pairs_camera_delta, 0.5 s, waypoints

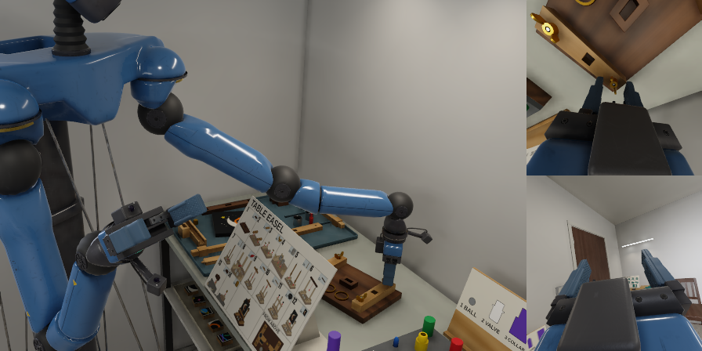R -130 59 767, 64 -32 -70, -64 29 -72, 94. L 355 286 1563, -4 92 39, 23 -38 90, 40. Base. Camera 943, 3 -92 -40

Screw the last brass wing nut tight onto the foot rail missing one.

R: position x=+0 y=+0 z=+0 | L: position x=+0 y=+0 z=-1 rotation rx=+0.0 ry=+0.1 rz=+0.1 grip=-40 | base forward=+0 left=+0 turn_left=+0.0
